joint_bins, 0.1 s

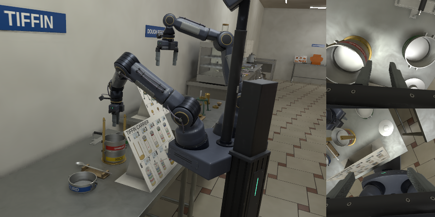R joints -48 33 8 57 -16 106 52, 371 69 538, 0 0 -100, 0 -100 0, 110. L joints 24 47 28 83 -46 62 -120, 542 274 175, -1 0 -100, 62 -79 0, 36. Torso joints 571. Base. Camera -731 1037 684, 72 -64 -26, -64 -76 7

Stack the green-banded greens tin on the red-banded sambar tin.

128 128 128 128 128 128 128 255 123 140 128 118 125 128 121 82 128 128 128 128
